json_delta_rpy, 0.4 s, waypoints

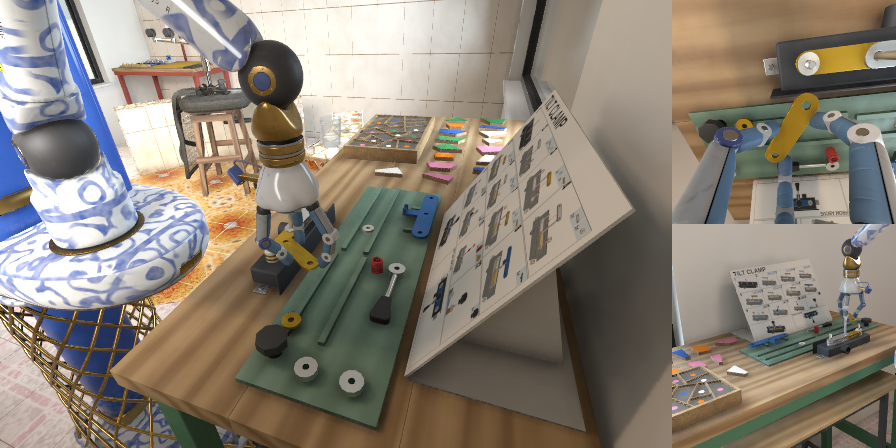R 475 19 935, 1 -1 -100, 60 80 0, 48, tips 0 -14 146, 33 21 146, -36 23 146. Base. Camera 703 -356 1246, -34 79 -52, 93 36 -6

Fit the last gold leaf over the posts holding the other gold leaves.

{"arm": {"position": {"x": -53.0, "y": 41.8, "z": 44.5}, "rotation": {"roll": 0.0, "pitch": 0.3, "yaw": -41.2}, "grip": 0.24, "thumb": {"thumb_x": 0.0, "thumb_y": 7.9, "thumb_z": -3.8}, "index": {"index_x": -2.0, "index_y": -6.0, "index_z": -1.0}, "middle": {"middle_x": 7.0, "middle_y": -10.0, "middle_z": -2.0}}, "base": {"forward": 0.0, "left": -0.1, "turn_left": 0.0}}
